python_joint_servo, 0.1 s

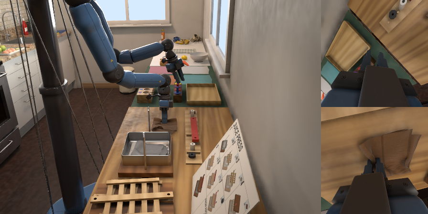R joints -32 14 63 -6 -82 45, 436 -21 15, -2 -14 -99, -20 -97 14, 13. L joints -1 10 96 3 -85 -68, 567 194 172, 33 -6 -94, -89 -35 -29, 23. Torso joints 842. Base. Camera 232 -1426 709, 12 91 -40, 99 -14 -3
right.servo_j([-0.555, 0.248, 1.094, -0.103, -1.437, 0.780])
right.gripper.move(0.013)
left.servo_j([-0.023, 0.167, 1.667, 0.051, -1.492, -1.191])
left.gripper.move(0.023)
torso.move(0.842)
base.move(0.000, 0.000, 0.000)

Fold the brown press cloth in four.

right.servo_j([-0.553, 0.247, 1.089, -0.104, -1.434, 0.778])
right.gripper.move(0.006)
left.servo_j([-0.023, 0.168, 1.666, 0.051, -1.492, -1.191])
